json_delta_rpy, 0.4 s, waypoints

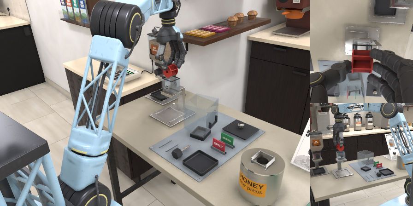R 734 178 271, 0 0 -100, 99 -17 0, 39, tips 0 -31 176, 30 25 177, 0 32 178, -30 25 177. Base. Camera -205 -549 697, 66 59 -47, 64 -77 -6

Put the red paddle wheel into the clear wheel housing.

{"arm": {"position": {"x": -1.4, "y": -0.9, "z": -7.5}, "rotation": {"roll": -0.2, "pitch": -1.5, "yaw": 0.0}, "grip": 0.16, "thumb": {"thumb_x": 0.0, "thumb_y": 4.1, "thumb_z": -1.3}, "index": {"index_x": 0.0, "index_y": 0.1, "index_z": 0.2}, "middle": {"middle_x": 0.0, "middle_y": -7.0, "middle_z": -2.0}, "ring": {"ring_x": 0.0, "ring_y": 1.1, "ring_z": 0.1}}, "base": {"forward": 0.1, "left": 0.0, "turn_left": 0.0}}
